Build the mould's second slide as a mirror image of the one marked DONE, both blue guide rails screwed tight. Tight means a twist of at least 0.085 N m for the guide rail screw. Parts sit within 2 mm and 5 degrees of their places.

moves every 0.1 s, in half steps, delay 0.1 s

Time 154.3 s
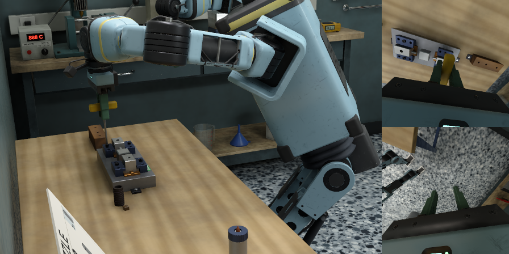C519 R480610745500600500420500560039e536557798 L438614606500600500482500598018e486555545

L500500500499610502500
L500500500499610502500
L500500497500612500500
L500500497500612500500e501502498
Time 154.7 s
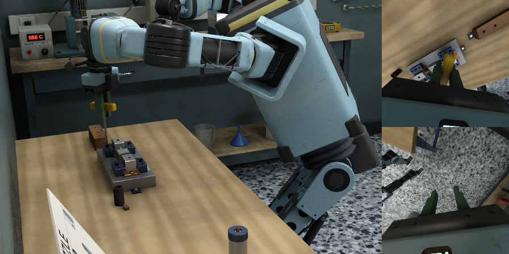C519 R480610745500600500420500560039e536558798 L438614606500600500559500580018e486557544

L501500498499612502500
L500500500499610502500
L500500500497610500500
L498500499497610500500e497500503
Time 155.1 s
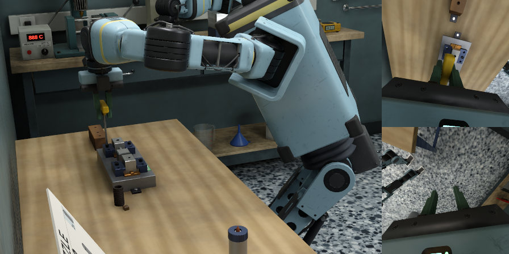C519 R480610745500600500420500560039e536558798 L438614606500600500599500512018e486558544

L498500499499612502500
L498500499499612502500
L498500499499612502500
L498500499499612502500e499500502
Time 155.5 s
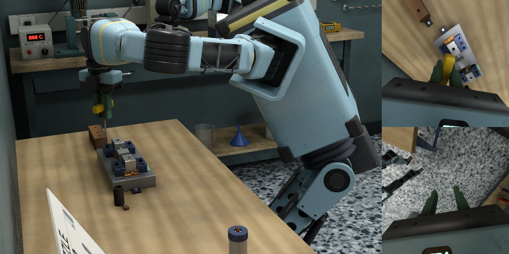C519 R480610745500600500420500560039e536558798 L438614606500600500576500435018e486559544

L500500500500610500500
L500500500499610502500
L501500498499610502500
L501498498498604499500e499500502
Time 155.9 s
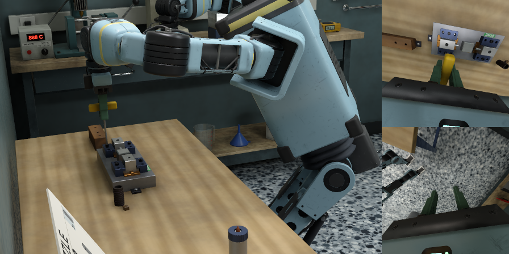C519 R480611745500600500420500560039e536558798 L438614606499600501505501400018e486560544

L500492497498566499500
L500486500498518499500
L500490500499458502500
L500496500500414500500
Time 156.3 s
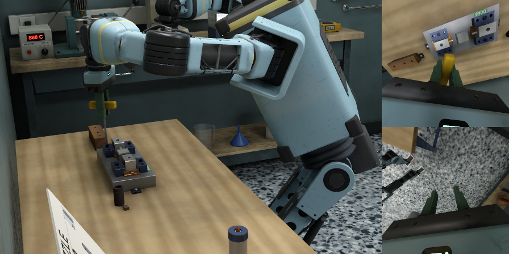C519 R480610745500600500420500560039e536557798 L438613606500600500489500401018e486559544

L500500500500392500500e500492503
L500500500500390500500
L502500501500390500500
L500498500502388501500e502492501
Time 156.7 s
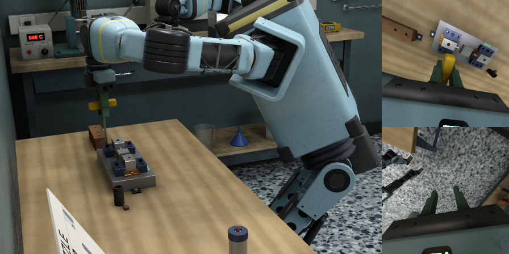C519 R480610745500600500420500560039e536558798 L438612606500600500563500422018e486558544

L500500500502388501500
L500500500502390501500
L500500500501390498500e501496498
L500500500501388498500
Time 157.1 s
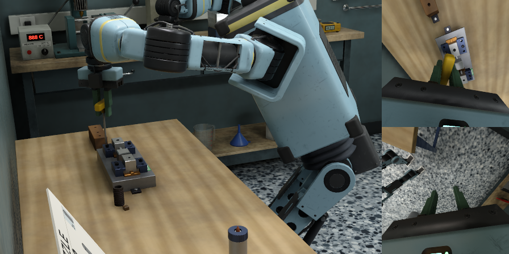C519 R480610745500600500420500560039e536558798 L438613606500600500600500493018e486557544

L499500502500388500500e499490504
L500504500500390500500
L500498500500390500500e503492500
L500498500500388500500
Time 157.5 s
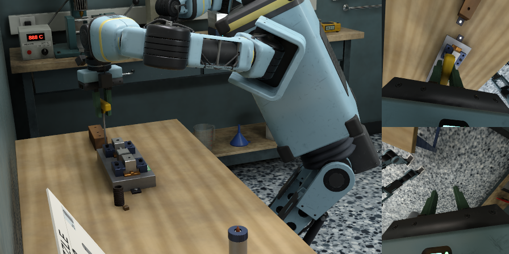C519 R480610745500600500420500560039e536557798 L438613606500600500573500568018e486556545

L500498500500388500500e502490501
L500500500500388500500
L502500501500390500500e502492501
L502502501500390500500
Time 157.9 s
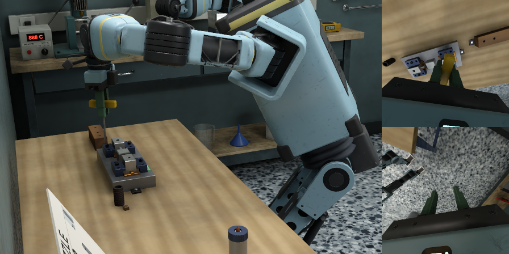C519 R480611745500600500420500560039e536557798 L438613606500600500500500600018e487554545

L500498500500390500500e503486503
L500498500501388498500
L500498500500388500500
L500500500500388500500
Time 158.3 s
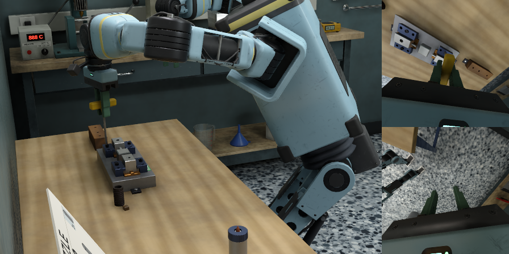C519 R480610745500600500420500560039e536558798 L438612606500600500427500568018e487552545

L500500500500390500500e503486503
L500500500500390500500
L499498502500388500500
L500500500500396500500
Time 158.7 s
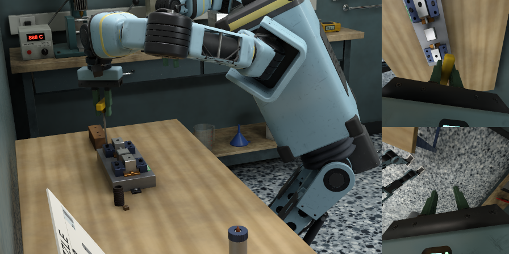C519 R480610745500600500420500560039e536557798 L438613606500600500400500493018e487550546

L500500500500434500500
hold
hold
hold
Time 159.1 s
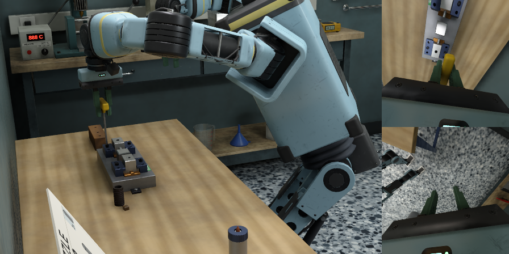C519 R480610745500600500420500560039e536557798 L438613606500600500406500465018e487550546

hold
L502502501
L502504501500498500500
L502508501
L500512500500508500500e498514496
L500508500500546500500
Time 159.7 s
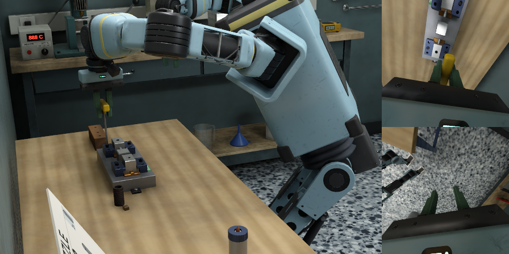C519 R480611745500600500420500560039e536558798 L438614606500600500406500466018e487551546

L500504500500586500500
L500502500500606500500
L498502499500610500500
L498502499500610500500e498506499
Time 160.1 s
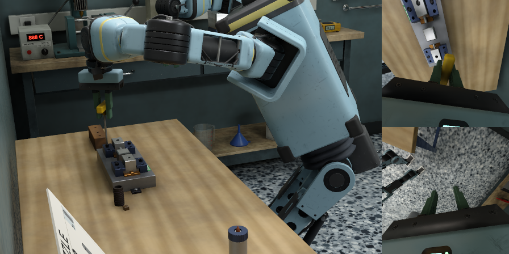C519 R480610745500600500420500560039e536558798 L438614606500600500407500536018e486555545

L498502499499612502500
L498500499499612502500
L498500499499610502500e501508496
L498500499500610500500
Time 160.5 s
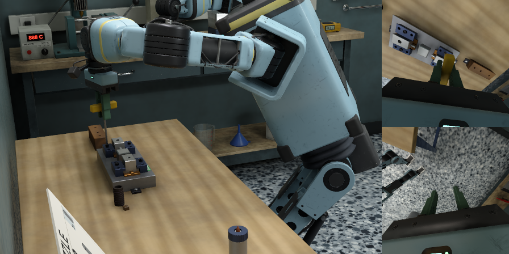C519 R480611745500600500420500560039e536557798 L438614606500600500462500593018e486556545

L500500500500612500500e503500497
L500500500500612503500
L500500500500610503500
L497500500500610500500
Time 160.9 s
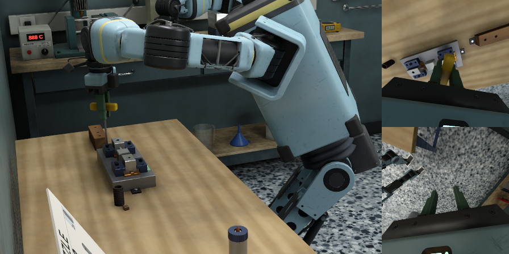C519 R480610745500600500420500560039e536557798 L439614606500600500542500591018e486557544

L497500500500610500500e497502503
L500500500499612502500
L500500500500612503500
L498500499500610500500
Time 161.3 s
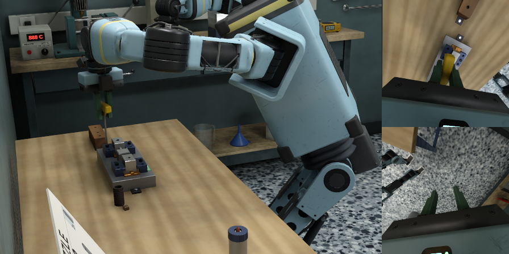C519 R480610745500600500420500560039e536558798 L439614606500600500595500531018e486559544

L498500499500610500500e499500502
L500500500499612502500
L500500500499612502500
L500500500500610500500
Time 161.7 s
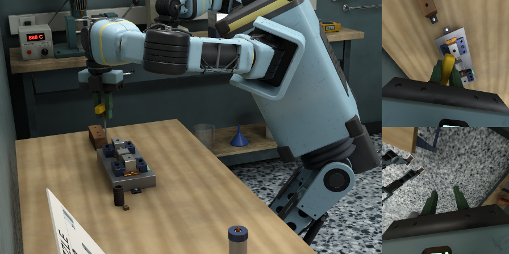C519 R480610745500600500420500560039e536558798 L438615606500600500588500452018e486560544

L498500499500610500500e499502502
L498500499499610502500
L500500500499610502500
L500500500499612502500
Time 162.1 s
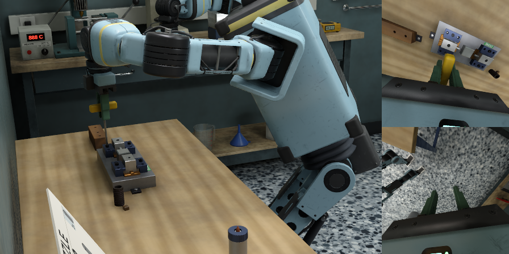C519 R480610745500600500420500560039e536558798 L438615606500600500526500403018e486561544

L498498499500604500500e500500500
L498492499500566500500
L500488500499518502500
L500490500499458502500
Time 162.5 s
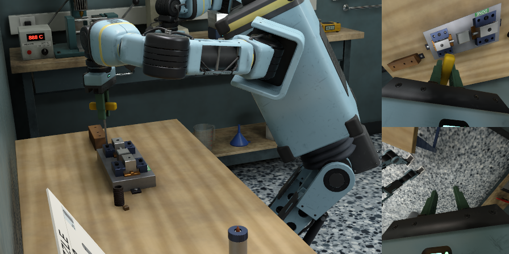C519 R480610745500600500420500560039e536558798 L438613606500600500477500403018e486561544

L500496500500412500500
L500500500501394498500e500492503
L500500500501390498500
L500498500500390500500
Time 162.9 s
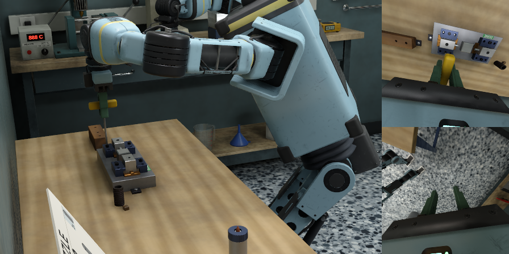C519 R480611745500600500420500560039e536558798 L438613606500600500547500412018e486560544

L502498501500390500500
L502500501500390500500e500490503
L500500500500390500500
L500500500502388501500
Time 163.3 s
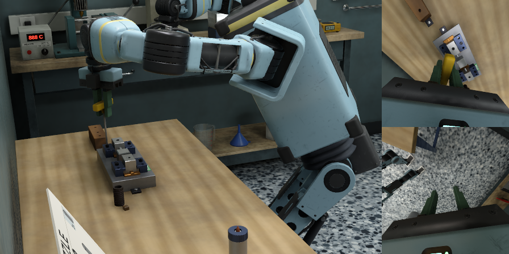C519 R480610745500600500420500560039e536558798 L438613606500600500596500473018e486558544

L500502500502388501500e503492500
L500500500500388500500
L499498502500390500500
L500500500500390500500
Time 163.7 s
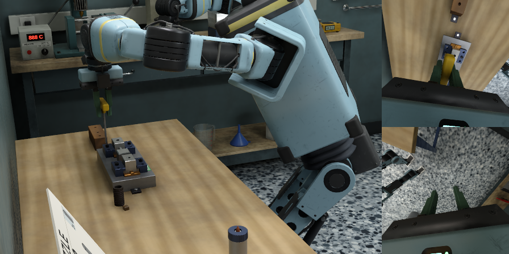C519 R480610745500600500420500560039e536558798 L438613606500600500585500552018e486557545

L500500500500388500500e500490503
L500500500501388498500
L500498500502390501500
L500502500500390500500
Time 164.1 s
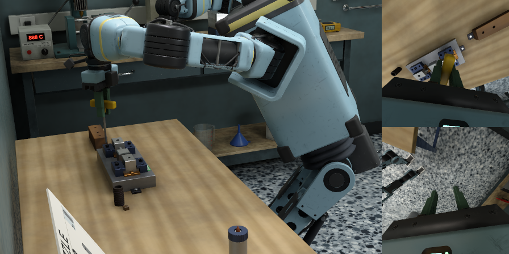C519 R480611745500600500420500560039e536558798 L438613606500600500520500598018e486556545

L500500500500388500500e502490501
L502500501501388498500
L502498501500388500500
L500502500500390500500e500492503
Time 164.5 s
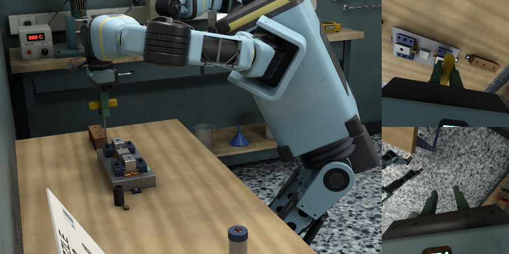C519 R480611745500600500420500560039e536557798 L438613606500600500442500581018e486555545

L500500500500390500500
L500498500500390500500
L500500500501388498500e503492500
L500500500500388500500
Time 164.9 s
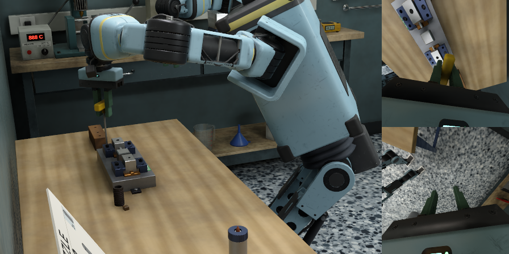C519 R480610745500600500420500560039e536557798 L438613606500600500401500514018e487553545

L500498500500396500500
L500500500500436500500e500494503
L500500500500476500500
hold
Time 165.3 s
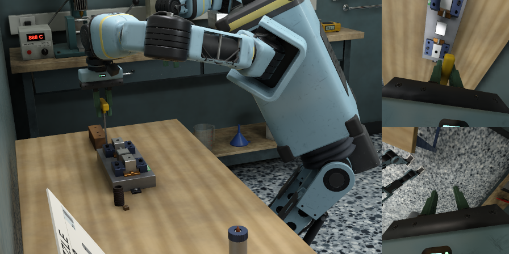C519 R480611745500600500420500560039e536557798 L438613606500600500406500465018e487552546

hold
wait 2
L500504500
L500508500
L500510500500506500500
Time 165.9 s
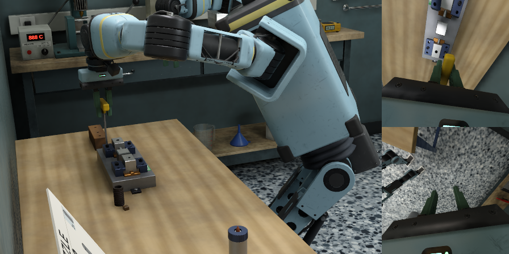C519 R480610745500600500420500560039e536557798 L438613606500600500406500465018e487552546

L500508500500544500500
L500504500500586500500e500506497
L500502500500608500500
L500502500500612500500
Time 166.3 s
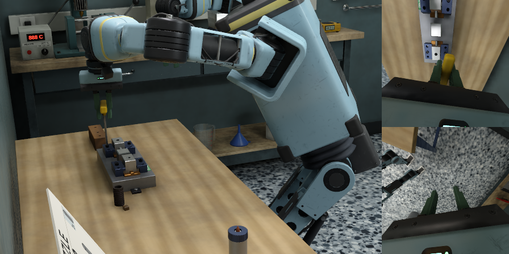C519 R480610745500600500420500560039e536557798 L438615606500600500400500506018e487553545

L500502500500612500500e501508496
L498500499500610500500
L498500499500610500500
L498500499502610501500e503502497
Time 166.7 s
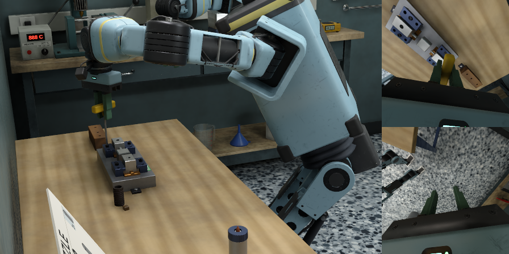C519 R480611745500600500420500560039e536557798 L439615606501600500436501577018e486555545

L498500499500612503500
L500500500500612503500
L500500500499610502500
L500500500499610502500
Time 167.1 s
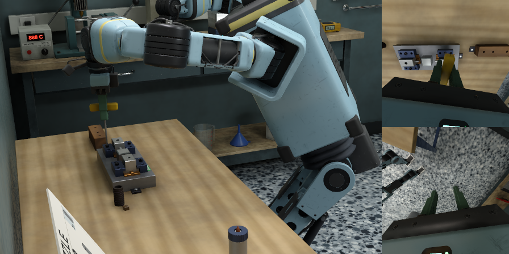C519 R480610745500600500420500560039e536557798 L439615606500600500513500599018e486557545

L498500499500612500500e500500500
L498500499500612500500
L500500500500610500500
L500500500500610500500
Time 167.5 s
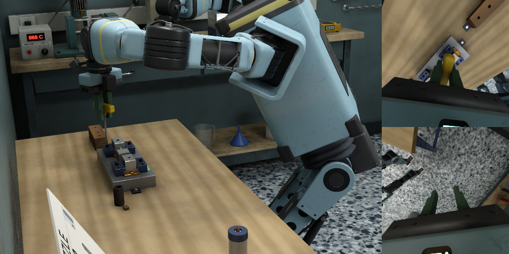C519 R480610745500600500420500560039e536557798 L439615606500600500581500558018e486558544

L500500500500610500500e500502500
L500500500500610500500
L500500500500612500500
L500500500500612500500
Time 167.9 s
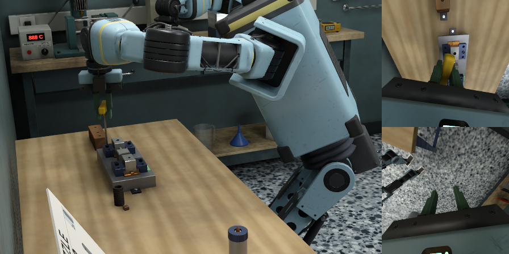C519 R480610745500600500420500560039e536558798 L439615606500600500598500481018e486559544

L500500500500610500500e500500500
L500500500500612500500
L500500500500610500500
L500500500500610500500
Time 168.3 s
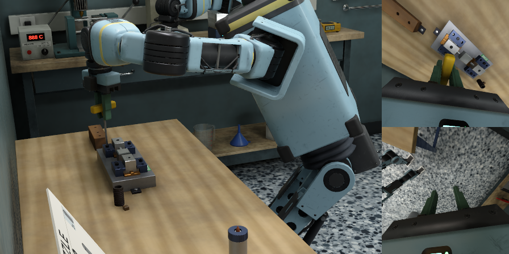C519 R480610745500600500420500560039e536557798 L439615606500600500553500415018e486560544

L500500500500612500500e499502502
L500498500500604500500
L500492500500566500500
L500486500500518500500
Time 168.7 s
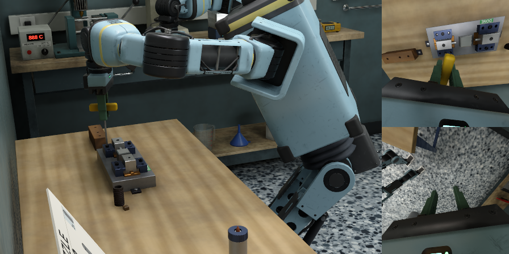C519 R480611745500600500420500560039e536558798 L438615606500600500480500402018e486561544

L500488500500458500500
L500496500500412500500e500490503
L500500500500394500500
L500500500500392500500
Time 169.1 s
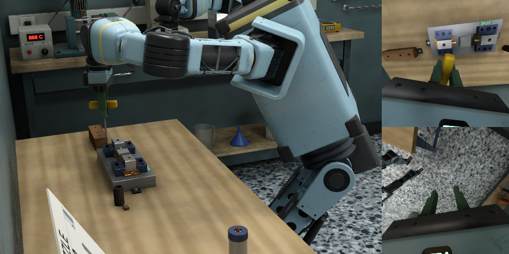C519 R480610745500600500420500560039e536557798 L438613606500600500518500402018e486559544

L500500500500390500500
L500500500500388500500e502490501
L500500500500390500500
L500500500500390500500
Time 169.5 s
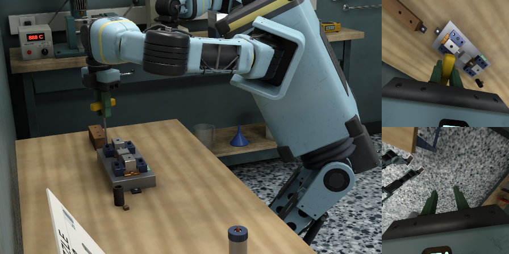C519 R480610745500600500420500560039e536557798 L438613606500600500584500446018e486558544

L500500500502388501500
L500500500502390501500e503492500
L502500501500390500500
L502498501500388500500
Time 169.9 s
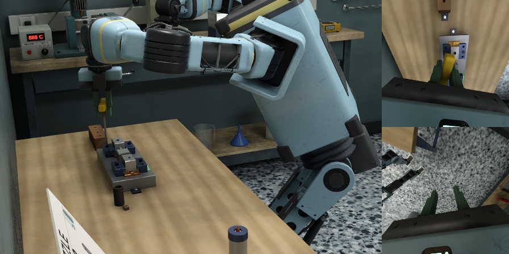C519 R480611745500600500420500560039e536558798 L438613606500600500597500524018e486557544

L500498500500388500500e503490500
L498500499501390498500
L500500500500390500500
L502502501500390500500e500492503
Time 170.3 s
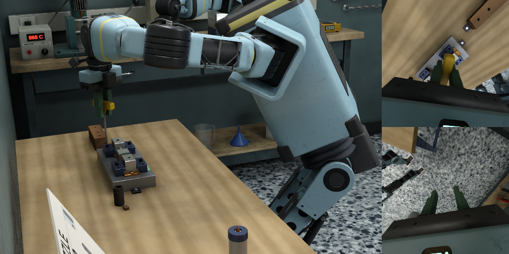C519 R480610745500600500420500560039e536557798 L438613606500600500549500587018e486556545

L500500500500388500500
L500498500500388500500
L500500500500390500500e502492501
L500500500500390500500
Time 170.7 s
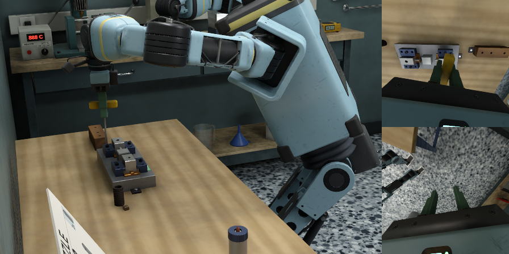C519 R480610745500600500420500560039e536557798 L438613606500600500470500595018e487554545

L500498500500390500500
L500500500500388500500e500492503
L500500500500388500500
L500500500502390501500e503486503
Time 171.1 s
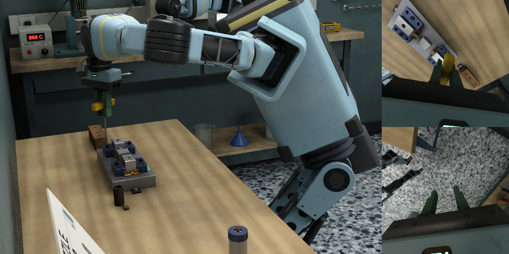C519 R480610745500600500420500560039e536557798 L438613606500600499410500543018e487553545

L500500500501388498500
L500498503501396498500
L500500500500434500500
L500500500500476500500
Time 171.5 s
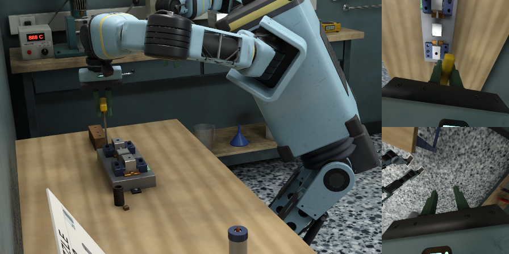C519 R480610745500600500420500560039e536557798 L438613606500600500405500469018e487551546

L500500500500496500500
hold
hold
L500502500
L501504498
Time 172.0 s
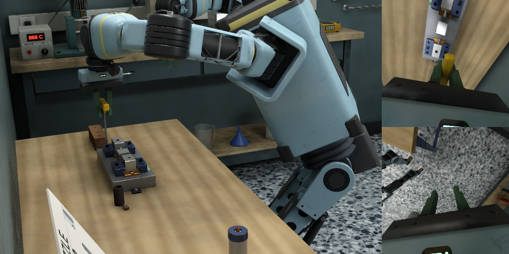C519 R480610745500600500420500560039e536557798 L438613606500600500406500465018e487551546

L501508498
L501512498500506500500
L500508500500544500500
L500502500500586500500e500506497
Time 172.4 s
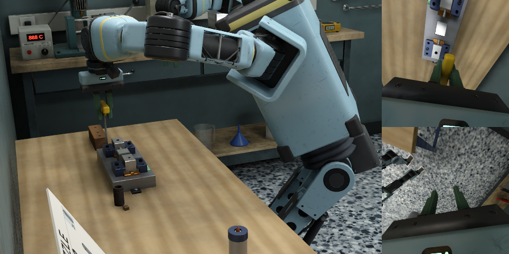C519 R480610745500600500420500560039e536557798 L439615606500600500403500477018e487552545

L500502500500608500500
L500500500500612500500
L500500500500610500500e498508499
L500500500500610500500
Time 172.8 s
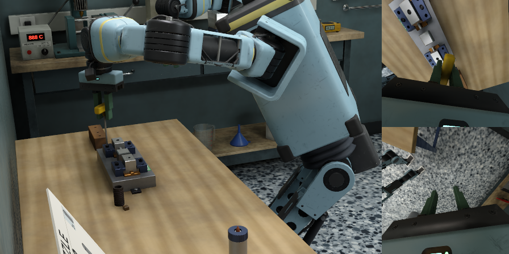C519 R480611745500600500420500560039e536557798 L439615606500600500416500554018e486554545

L500500500500612500500e500502500
L500500500500612500500
L500500500500610500500
L500500500502610501500
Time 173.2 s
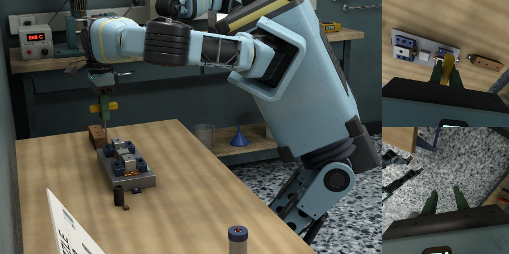C519 R480610745500600500420500560039e536558798 L439615606500600500482500598018e486556545

L500500500502612501500e501506496
L500500500500612500500
L500500500500612500500
L500500500500610500500e501502498
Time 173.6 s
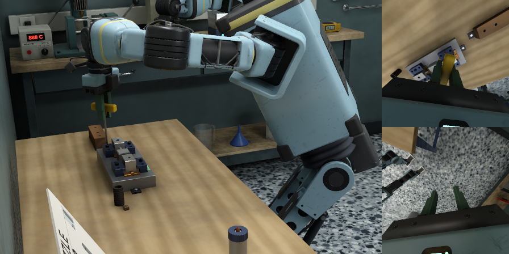C519 R480611745500600500420500560039e536557798 L439615606500600500560500580018e486557544

L500500500500610500500
L500500500500612500500
L500500500500612500500
L500500500500610500500e501500498
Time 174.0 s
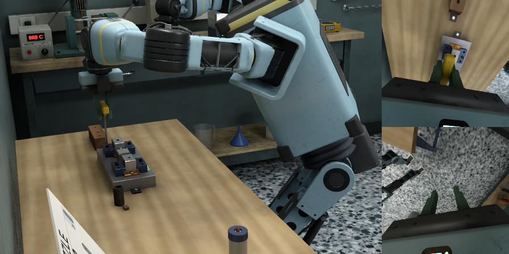C519 R480610745500600500420500560039e536557798 L439615606500600500599500511018e486559544

L500500500500610500500
L500500500500612500500
L501500498500612500500
L501500498500610500500e501502498
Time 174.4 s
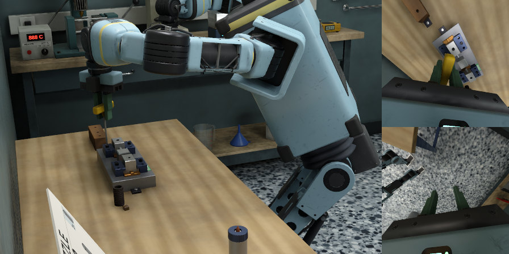C519 R480610745500600500420500560039e536557798 L439615606500600500576500435018e486560544

L501500498500610500500
L500500500498604499500
L500500500498566499500
hold
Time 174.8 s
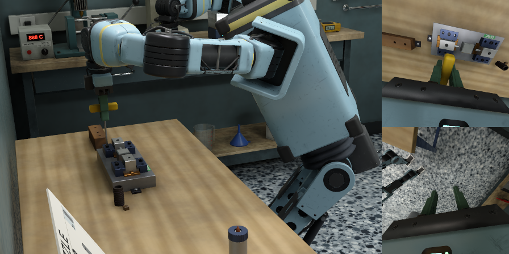C519 R480610745500600500420500560039e536557798 L439615606500600500517500402018e486561544

L501500498500504500500
hold
hold
L500500500
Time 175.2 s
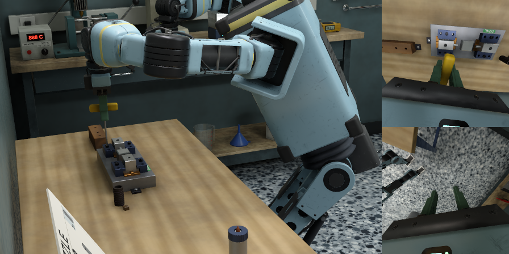C519 R480610745500600500420500560039e536557798 L439615606500600500516500401018e486561544

hold
L500500500500520500500
L500500500500558500500
L500500500500564500500e501500498
L500500500500536500500
